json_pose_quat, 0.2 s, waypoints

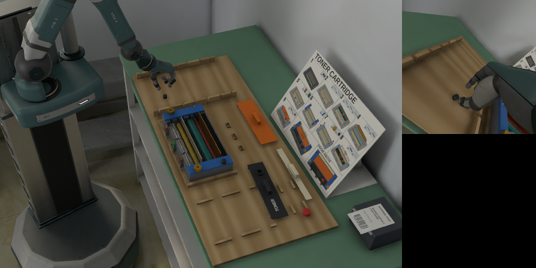R 134 432 72, 0 0 -100, 21 98 0, 16, tips 15 25 124, 15 68 125, 6 44 74. Base. Camera 1509 -341 1386, -58 40 -71, 57 82 0
{"arm": {"position": [0.134, 0.432, 0.072], "rotation": [0.002, -0.104, -0.995, 0.001], "gripper": 0.016, "thumb": [0.015, 0.025, 0.124], "index": [0.015, 0.068, 0.125], "middle": [0.006, 0.044, 0.074]}, "base": [0.000, 0.000, 0.000]}

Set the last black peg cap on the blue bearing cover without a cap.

{"arm": {"position": [0.136, 0.433, 0.047], "index": [0.015, 0.069, 0.125]}}
